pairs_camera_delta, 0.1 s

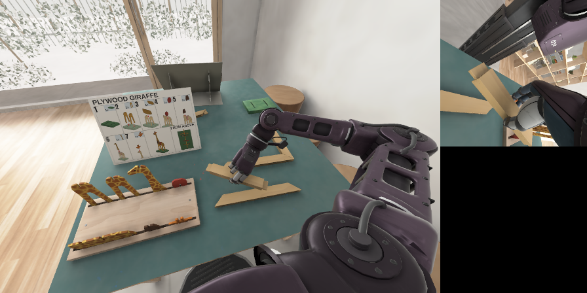R 59 91 491, -33 52 79, -39 69 -62, 30, tips 11 25 106, 20 67 107, 2 67 107, -8 34 55, -18 32 50. Base. Head -24 48. Camera 1382, 0 -67 -75

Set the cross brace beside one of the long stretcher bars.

position x=+0 y=+0 z=+0 rotation rx=+0.1 ry=-0.1 rz=+0.1 grip=-15 thumb thumb_x=+1 thumb_y=+12 thumb_z=-3 index index_x=+0 index_y=-5 index_z=+0 middle middle_x=+0 middle_y=-7 middle_z=+0 ring ring_x=+0 ring_y=+0 ring_z=+0 little little_x=+0 little_y=+0 little_z=+0 | base forward=+10 left=-12 turn_left=+1.5 | head pan=+0.2 tilt=+0.0
